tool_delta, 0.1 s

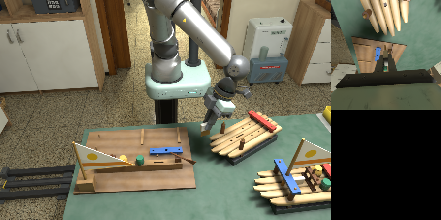R 128 612 647, -33 94 -11, 32 0 -95, 11. Camera 780, -2 64 77, 100 3 0

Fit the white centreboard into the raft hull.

R553499496497500492489
